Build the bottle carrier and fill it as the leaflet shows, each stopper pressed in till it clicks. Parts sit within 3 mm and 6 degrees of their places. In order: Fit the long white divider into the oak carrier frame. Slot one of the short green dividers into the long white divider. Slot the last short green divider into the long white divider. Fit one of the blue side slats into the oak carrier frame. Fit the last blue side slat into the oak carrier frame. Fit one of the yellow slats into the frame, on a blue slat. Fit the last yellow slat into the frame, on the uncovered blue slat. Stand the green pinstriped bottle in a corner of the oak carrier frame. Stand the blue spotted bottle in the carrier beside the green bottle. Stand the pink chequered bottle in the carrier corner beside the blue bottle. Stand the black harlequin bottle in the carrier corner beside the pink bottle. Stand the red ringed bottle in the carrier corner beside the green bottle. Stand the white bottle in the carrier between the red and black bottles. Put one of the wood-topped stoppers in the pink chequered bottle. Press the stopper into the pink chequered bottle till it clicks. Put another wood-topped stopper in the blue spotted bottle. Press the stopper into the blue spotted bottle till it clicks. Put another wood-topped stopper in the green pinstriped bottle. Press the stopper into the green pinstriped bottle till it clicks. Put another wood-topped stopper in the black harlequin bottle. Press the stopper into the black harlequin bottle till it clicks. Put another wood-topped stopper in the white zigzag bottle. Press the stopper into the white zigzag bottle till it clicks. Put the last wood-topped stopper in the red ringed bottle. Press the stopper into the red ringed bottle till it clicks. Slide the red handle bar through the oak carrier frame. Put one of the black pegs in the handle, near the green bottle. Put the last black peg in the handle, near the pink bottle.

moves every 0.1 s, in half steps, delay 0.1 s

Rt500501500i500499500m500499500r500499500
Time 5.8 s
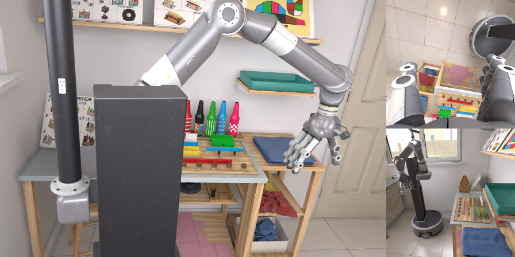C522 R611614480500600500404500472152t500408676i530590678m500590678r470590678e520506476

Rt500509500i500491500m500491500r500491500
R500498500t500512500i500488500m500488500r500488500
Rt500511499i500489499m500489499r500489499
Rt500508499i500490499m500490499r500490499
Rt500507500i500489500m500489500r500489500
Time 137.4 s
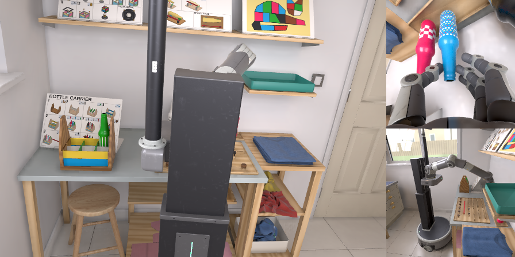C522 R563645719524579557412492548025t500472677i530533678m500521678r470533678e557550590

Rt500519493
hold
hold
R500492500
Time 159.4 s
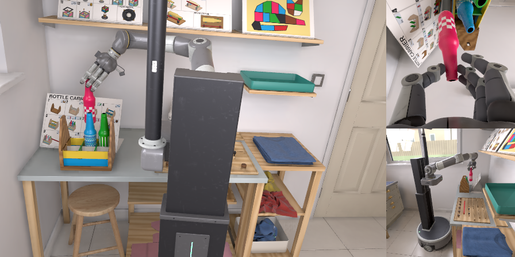C522 R379603630440579485512490401024t500477675i530532678m500524679r470532678e513548600

R454516449501492502500e464514502
R467520450498494501500
R475524454498494501500
R484526459498496501500
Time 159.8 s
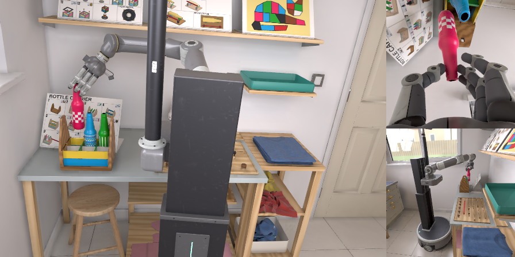C522 R369607619441578480519490402024t500477675i530532678m500524679r470532678e504552600

R492528463498496501500
R497524472497496500500
R498520481
R500516487497498500500
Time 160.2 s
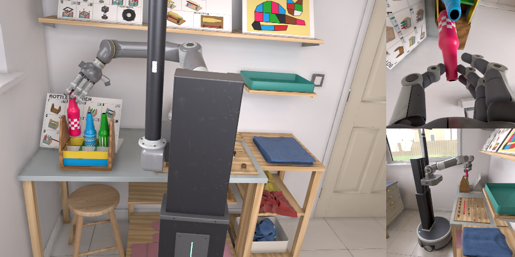C522 R367613612442578478522488403024t500477675i530532678m500524679r470532678e502554601

R501512494
R500506500
R500502500
hold
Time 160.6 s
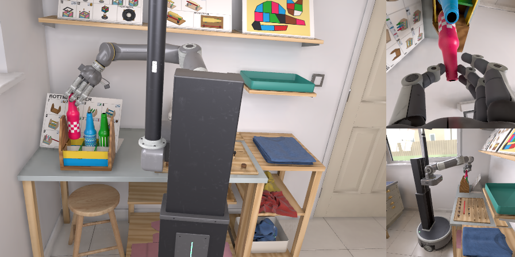C522 R367616611442578476522487403024t500477675i530532678m500524679r470532678e502555601

hold
hold
hold
R503498500
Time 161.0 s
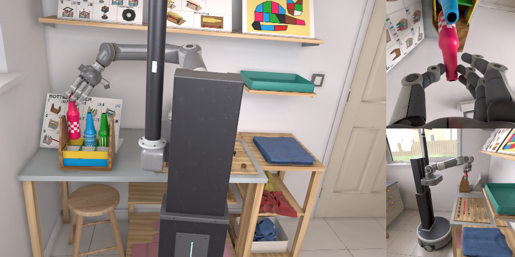C522 R367616611442578476522487403024t500477675i530532678m500524679r470532678e502555601

hold
hold
hold
R503504500
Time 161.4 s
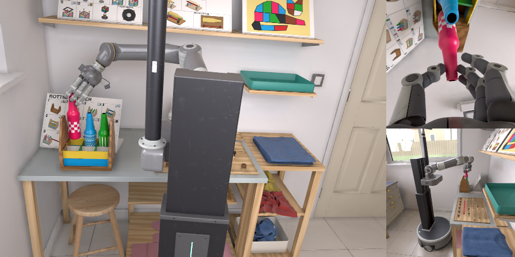C522 R367616611442578476522487403024t500477675i530532678m500524679r470532678e502555601

R504510502
R502508503
R502504503
R502508503
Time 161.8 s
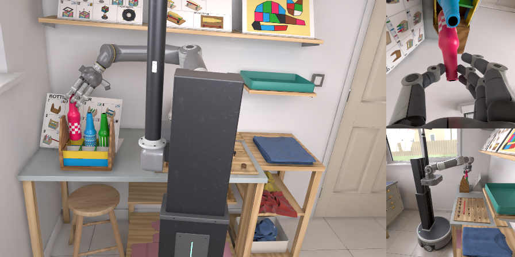C522 R367618611442578476522487403024t500477675i530532678m500524679r470532678e503556601

R502516503
R502524503
R503528500
R503528500e499520506
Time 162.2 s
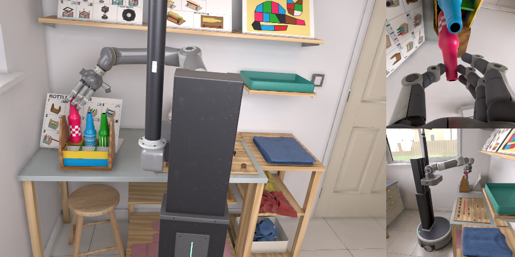C522 R368622612442578476522487403024t500477675i530532678m500524679r470532678e503558602

R500532500e499524506
R500542500e501524504
R502552499e496528505
R502550499e498526504
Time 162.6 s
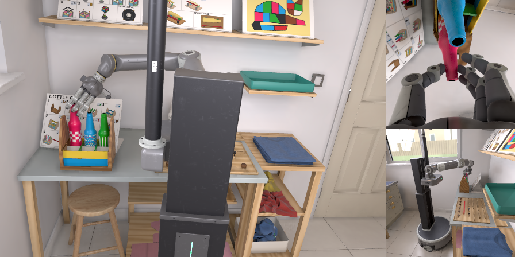C522 R368631612442578476522487403024t500477675i530532678m500524679r470532678e503563603

R502544499e495522504
R502532499e497516502
R500518500e498510501
R502510499e498506501
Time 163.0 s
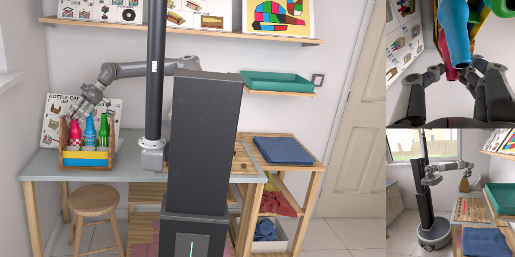C522 R368640612442578476523487403024t500477675i530532678m500524679r470532678e502568603

Re498504501
hold
hold
R500502500t500499501m500486496
Rm500495499
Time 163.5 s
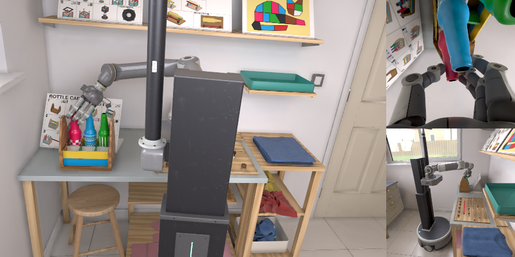C522 R368641612442578476522487403024t500477675i530532678m500524679r470532678e502569604

R501500502t500499500i500501500m500501500r500501500
Rt500500499i500503500m500503500r500503500
Rt500498499i500504500m500504500r500504500
R500498500t500496500i500505500m500504500r500505500
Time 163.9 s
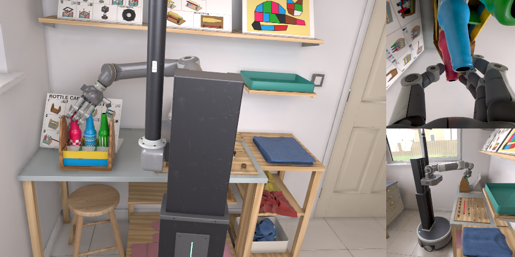C522 R368641612442578476522488403028t500475675i530534678m500526679r470534679e502569604

R499492498t500492500i500502500m500508499r500502500
R500482500i500499500m500506499r500499500
R502466499t500494500i500496499m500503499r500496499
R504450499i500496500
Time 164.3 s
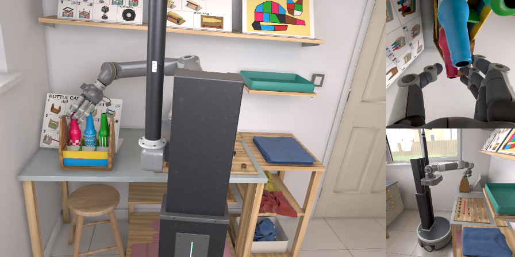C522 R368638612442578476522487403041t500468675i530536679m500533678r470536679e502568603

R516442501502502499500r500497500
R531444501503504500500
R558458504503506500500i500499500e563464497
R576476505503508500500e580472497
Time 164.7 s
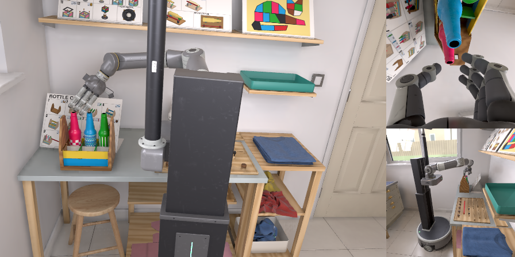C522 R373626612441578479520489403044t500466675i530533678m500533678r470533678e507560603

R566498505503508500500e570486497
R547514502503506500500
R521518501
R506510501
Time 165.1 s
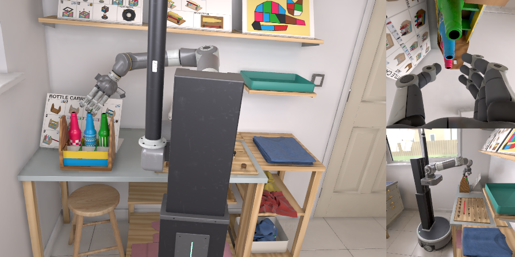C522 R386627613440578485514492401044t500466675i530533678m500533678r470533678e522556602

hold
R500500500
hold
hold
R500518500
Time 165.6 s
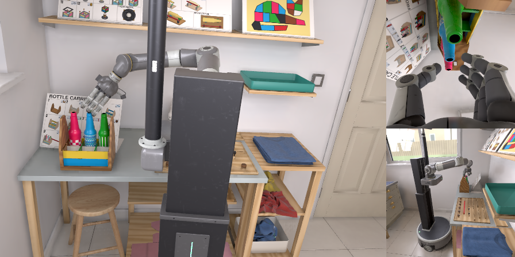C522 R386627613440579484515491401044t500466675i530533678m500533678r470533678e522556602

R499536498
R498542501
R498542501
R500540500
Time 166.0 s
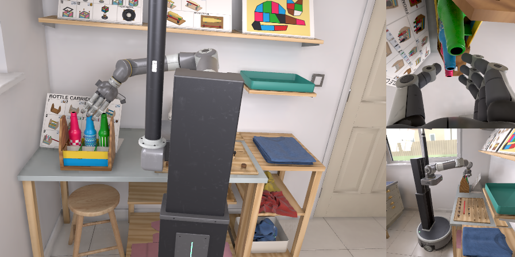C522 R386635613440579484515491401044t500466675i530533678m500533678r470533678e521559603

R502534499
R502520499
hold
hold
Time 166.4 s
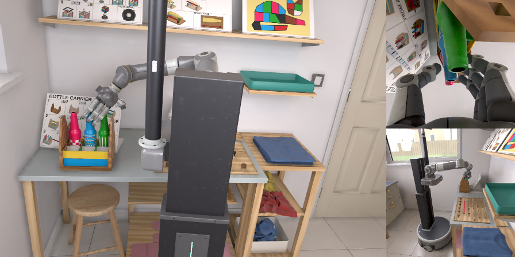C522 R386641613440579484515491401044t500466675i530533678m500533678r470533678e521563603

hold
Rt500510501m500492502
Rm500486498
Rm500486498
Rt500504500m500484496
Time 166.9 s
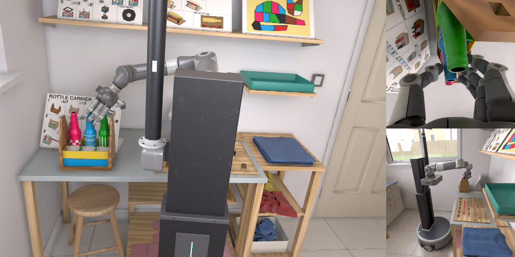C522 R386641613440579484515491401028t500472676i530533678m500524678r470533678e521563603

Rt500504499m500484495
Rt500506498m500484494
Rt500509497
Rt500513496
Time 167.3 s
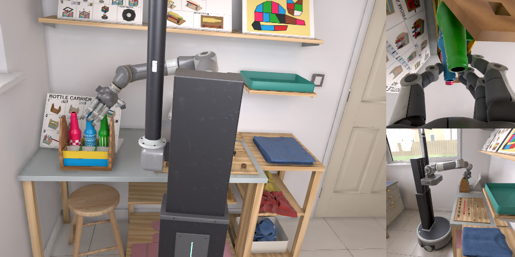C522 R386641613440579484515491401025t500472677i530533678m500520677r470533678e521562603

Rt500516495
Rt500518494
hold
hold
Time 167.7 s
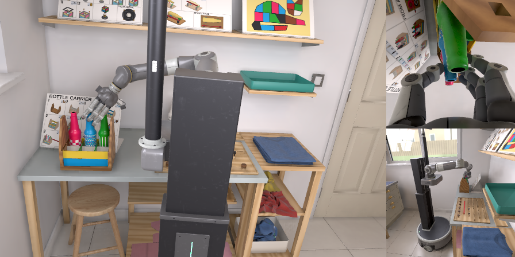C522 R386641613440579484515491401024t500475676i530533678m500522678r470533678e521563603

R500496500
R500492500
R500492500
R500494500497500500500
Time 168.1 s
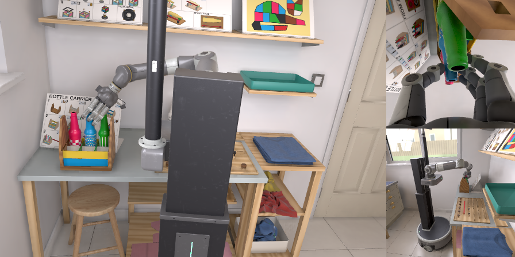C522 R386640613440579484515491401024t500476676i530533678m500523678r470533678e521562603

R497496500494500499500
R497496500494500499500
R499496498
hold
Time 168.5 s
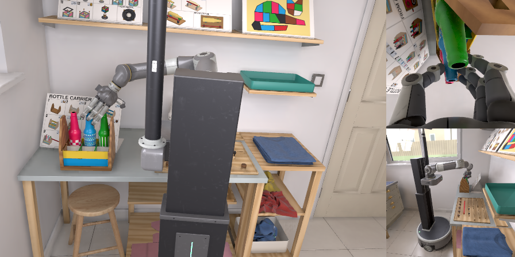C522 R385640613441578482515488402024t500476676i530533678m500523678r470533678e520563603

hold
R500498500
hold
hold
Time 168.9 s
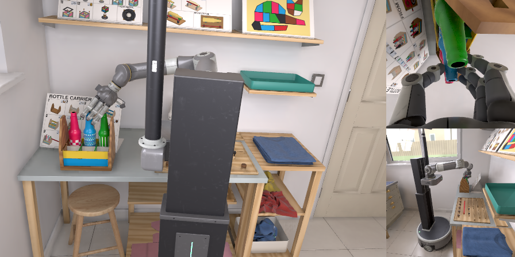C522 R385639613441578482515488402024t500476676i530533678m500523678r470533678e520563603

hold
R500500500
R500502500
R500502500
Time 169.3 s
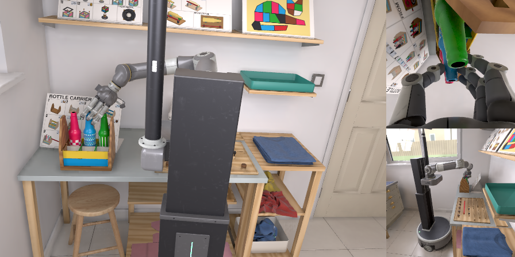C522 R385640613441578482515488402024t500476676i530533678m500523678r470533678e520563603

R500502500
R501502502503500500500
R501502502
R500502500
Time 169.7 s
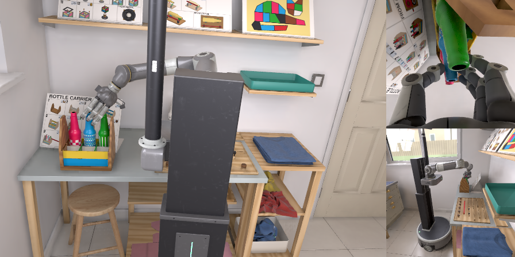C522 R385640613441579482515489402024t500476676i530533678m500523678r470533678e520563603

hold
hold
R502500499
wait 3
R500500500t500499500m500491497
Rt500499500m500499500
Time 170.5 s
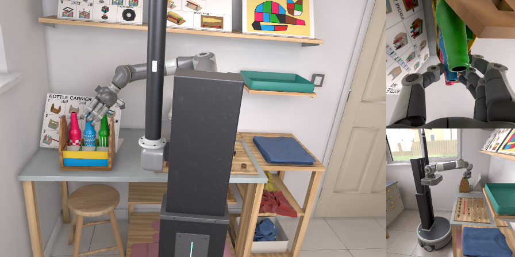C522 R385641613441579483515489402024t500476676i530533678m500524678r470533678e520563603

Rt500499500i500502500m500501500r500502500
Rt500499500i500503500m500503500r500503500
R500500500t500497500i500505500m500504500r500505500
R500498500t500491500m500508500
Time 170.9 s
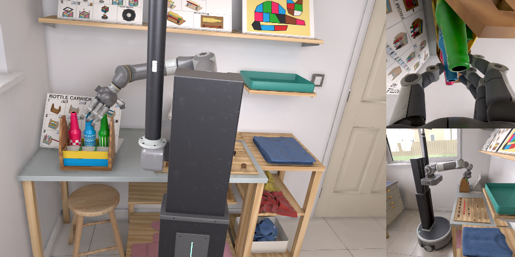C522 R385641613441579483515489402029t500473676i530535678m500526678r470534678e520563603

R500488500i500501500r500501500
R500474500t500494500i500497500m500505500r500497500
R503450500500502500500i500495500m500501500r500496500e506478495
R508432504500504500500e514466492
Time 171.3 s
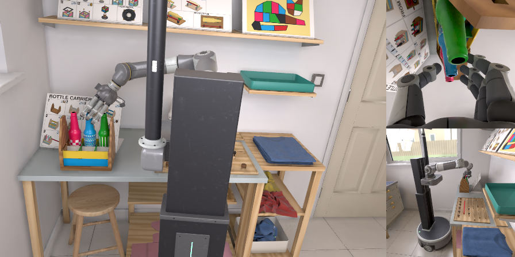C522 R385637613441579483514489402044t500466676i530536678m500533678r470536678e520562603

R534432522499516496500r500498500e529448485
R560446542500526493500
R578462554500530493500
R586476557499528496500
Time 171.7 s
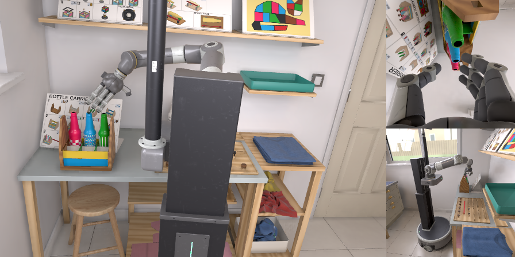C522 R394623620441581491500489401044t500465676i530532678m500532678r470533678e527551600

R588486559499526496500
R589492561499526496500e559476475
R589496561499526496500e555482476
R589498561499526496500e551482474
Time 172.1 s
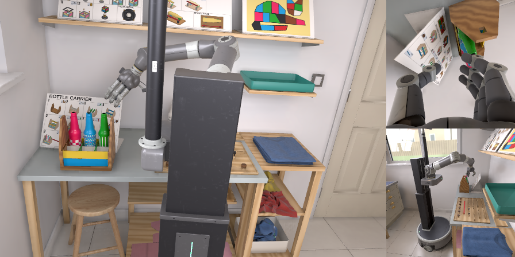C522 R414621633443582503478489403044t500465676i530532678m500532678r470533678e541543594

R587500562501524494500e543482475
R589500561501524494500e542486476
R589500561499526496500
R589500561498526497500
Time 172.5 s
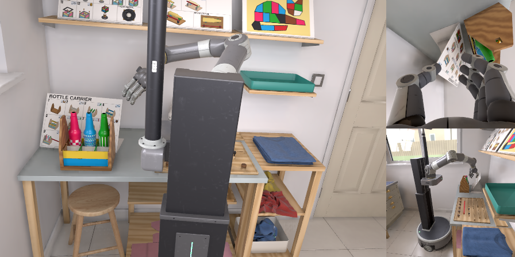C522 R434620647448584514460490409044t500465676i530532678m500532678r470533678e552540588

R587500562500524497500
R587502562500524497500
R589502561499524496500
R589500561499524496500
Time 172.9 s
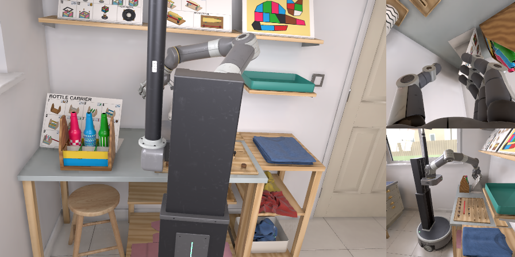C522 R454621661452585523443490419044t500465676i530532678m500532678r470533678e559538583

R589500561498526497500e519500488
R587502562498526497500e517504492
R587502562499526496500e512502493
R587502562499524496500e508504497
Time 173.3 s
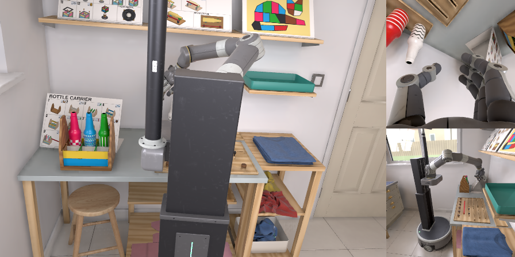C522 R474621675459586530428490431044t500465676i530532678m500532678r470533678e564538581

R589502561498524497500
R587502562499526498500
R587502562498526497500
R587502562498526497500
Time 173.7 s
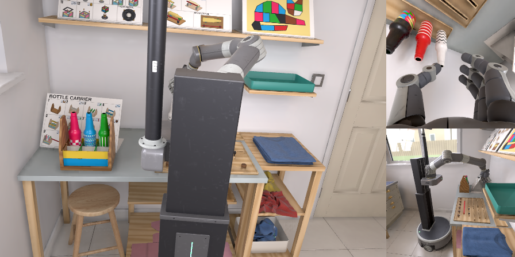C522 R494622689467588535416490447044t500465676i530532678m500532678r470533678e565539580

R587506562496528495500
R587510562494528495500
R584512562491528494500e471530532
R580520560489530496500e463538538
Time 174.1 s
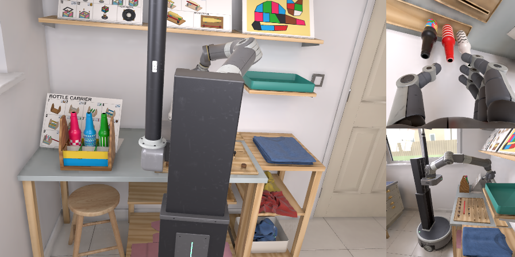C522 R515623702477590536407490466044t500465676i530532678m500532678r470533678e562543584

R563532547489528496500e461540537
R541538531491522494500e464538532
R519528515496512495500
R504512505
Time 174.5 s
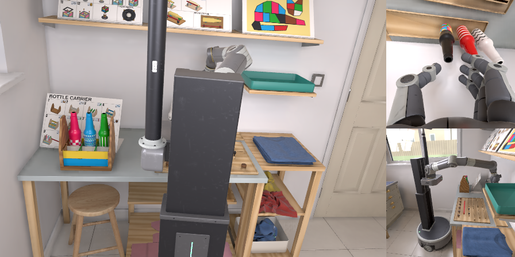C522 R527630711486594532402490484044t500465676i530532678m500532678r470533678e554552592

hold
hold
hold
R500514500
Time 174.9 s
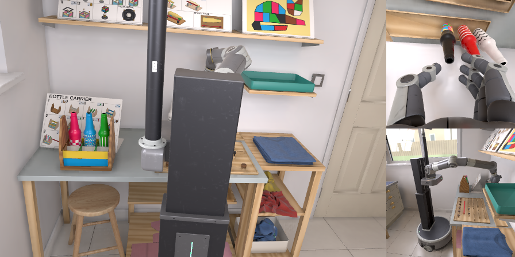C522 R527631712486594533402491484044t500465676i530532678m500532678r470533678e554553593

R500526500500502500500
R499534498
R499534498
R500532500499500498500
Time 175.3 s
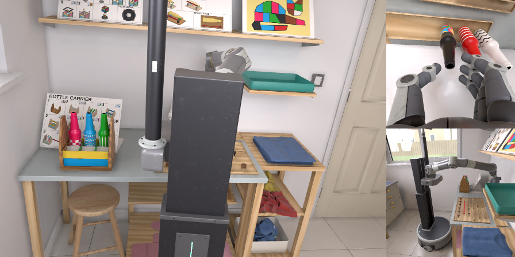C522 R527637711487594533401491485044t500465676i530532678m500532678r470533678e554554593

R500530500
R499532498
R502528499
R500514500
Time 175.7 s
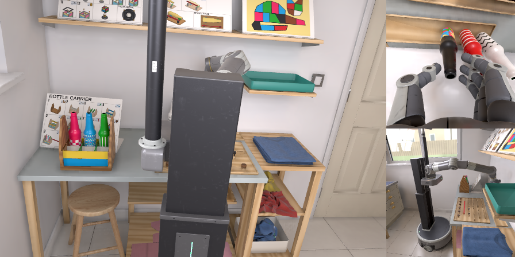C522 R527644711487594532401492485044t500465676i530532678m500532678r470533678e554558594

hold
hold
hold
Rt500510500m500489500
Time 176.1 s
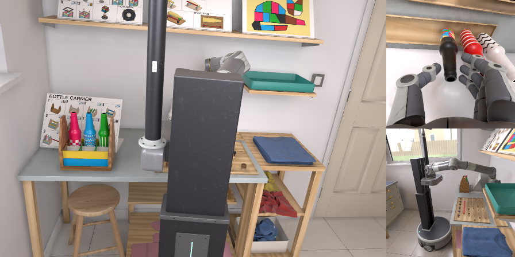C522 R527645711487594532401492485044t500465676i530532678m500532678r470533678e554559594

Rm500486498
Rm500486498
Rm500486497
Rt500506499m500485495
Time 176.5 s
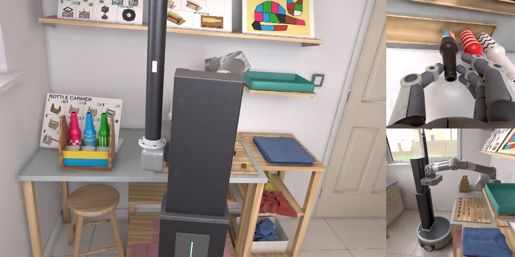C522 R527645711487594532401492485027t500472676i530532678m500523678r470533678e554559594

Rt500509498m500485495
Rt500512497
Rt500515496
Rt500517495
Rt500519494
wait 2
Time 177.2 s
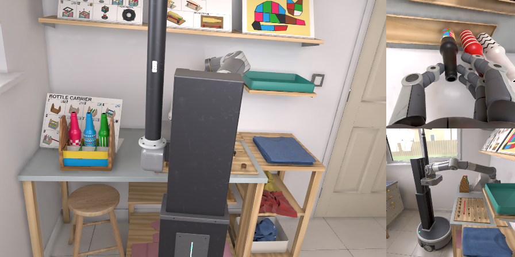C522 R527645711487594532401492485025t500475677i530532678m500523678r470533678e553559594

R500492500
R502484499
R502468499
R501456494
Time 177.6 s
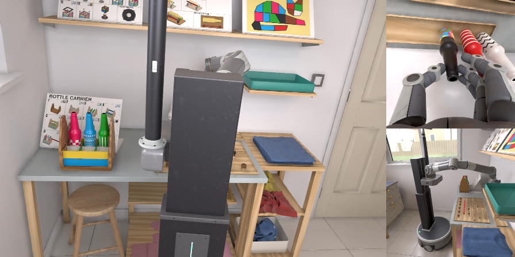C522 R527643711487594532401492485025t500477676i530532678m500525679r470533678e554558594

R502450486500496500500
R502452476500494500500
R499454466500492500500e529464473
R490456457500490500500
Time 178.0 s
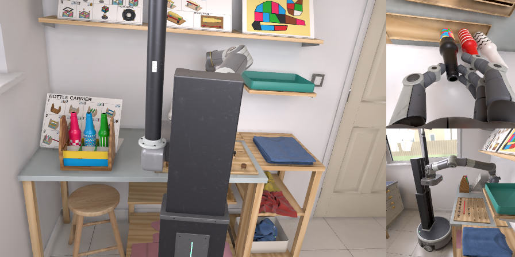C522 R528634709487594532402492483025t500477676i530532678m500525679r470533678e556551591

R482460446500486500500
R472466436498482501500
R462468431498480501500
R454468427498478501500
